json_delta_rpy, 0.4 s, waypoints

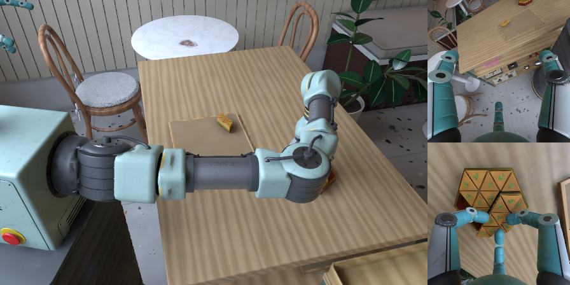R 381 -630 39, -3 -3 -100, 59 81 -4, 31, tips 0 -27 133, 19 11 132, -18 11 132. L 456 210 325, 24 -78 -58, -92 -38 12, 142, tips 0 82 147, 71 -41 147, -71 -41 147. Base. Camera -375 -493 738, 74 13 -66, 17 -99 0

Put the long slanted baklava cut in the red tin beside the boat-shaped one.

{"right": {"position": {"x": -0.1, "y": 0.1, "z": -7.2}, "rotation": {"roll": 0.1, "pitch": 0.0, "yaw": 0.5}, "grip": 0.11, "thumb": {"thumb_x": 0.0, "thumb_y": 4.3, "thumb_z": -2.2}, "index": {"index_x": -1.0, "index_y": -2.4, "index_z": -0.8}, "middle": {"middle_x": 0.0, "middle_y": -2.9, "middle_z": -0.8}}, "left": {"position": {"x": 0.1, "y": 0.0, "z": 0.0}}}
